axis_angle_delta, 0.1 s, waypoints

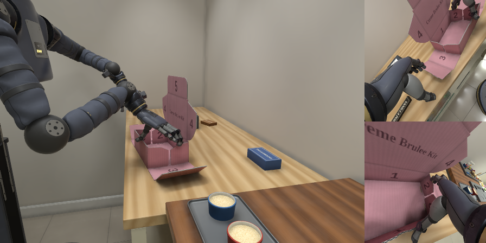R 501 -108 69, 3 -1 -100, 89 -45 3, 96, tips 15 -36 106, 21 130 107, 4 130 108, -13 131 104, -30 124 85. L 410 247 132, -5 -5 -100, -91 41 2, 80, tips 15 1 124, 21 -94 125, 4 -94 126, -13 -95 122, -28 -96 107. Base. Camera 410 -903 357, 21 95 -25, 98 -22 0

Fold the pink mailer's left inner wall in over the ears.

right position: -0.2 -0.1 -0.9; rotation: -0.04 1.00 0.02 1.3; thumb: 0.1 0.1 0.0; index: 0.1 -1.0 0.7; middle: 0.0 0.0 0.0; ring: 0.0 0.0 0.0; little: 0.0 0.0 -0.1
left position: -0.5 1.5 -3.2; rotation: -0.26 0.06 0.96 13.4; gripper: 7.9; thumb: 0.0 0.0 0.0; index: 0.1 0.0 0.0; middle: 0.0 0.0 0.0; ring: 0.0 0.1 0.0; little: -0.1 0.0 0.0
base: 0.0 0.0 0.0
